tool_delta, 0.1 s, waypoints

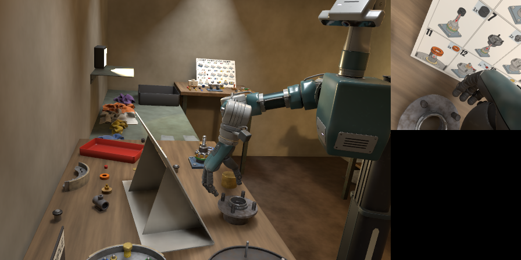R 131 443 890, 43 90 8, -88 44 -17, 62, tips 15 9 125, 21 85 125, 4 85 126, -12 86 122, -26 84 111. Base. Camera 555, 2 29 96, 100 -8 0

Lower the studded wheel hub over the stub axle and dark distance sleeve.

R502502503500500500501t500500500i500500500m500500500r500500500l499504498 B500500500
